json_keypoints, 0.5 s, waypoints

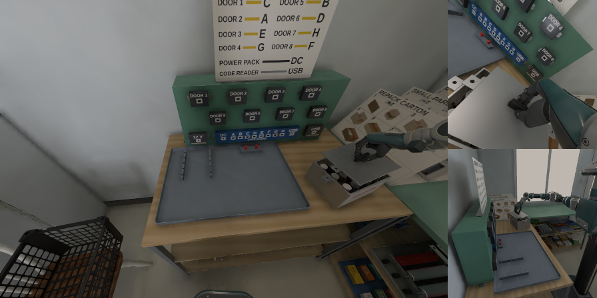R 551 -517 163, 6 2 -100, 92 38 6, 7, tips 16 35 124, 24 57 126, 7 57 125, -10 43 56, -22 42 51. Base. Camera 136 -4 581, 72 3 -69, 4 -100 -1
{"arm": {"points": [544.2, -519.1, 282.9, 538.8, -521.7, 162.3, 563.3, -511.5, 163.9], "thumb": [16.1, 35.4, 124.2], "index": [23.9, 56.7, 126.1], "middle": [7.3, 57.2, 124.9], "ring": [-10.0, 43.0, 56.1], "little": [-21.8, 41.6, 50.6]}, "base": [0.0, 0.0, 0.000]}

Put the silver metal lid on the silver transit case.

{"arm": {"points": [535.8, -509.4, 280.9, 533.4, -510.7, 160.5, 551.9, -503.1, 161.7], "thumb": [20.2, 58.4, 115.1], "index": [21.2, 44.1, 121.1], "middle": [5.5, 48.1, 120.3], "ring": [-10.1, 43.2, 56.0], "little": [-21.4, 41.6, 50.6]}, "base": [-0.5, -0.5, 0.000]}
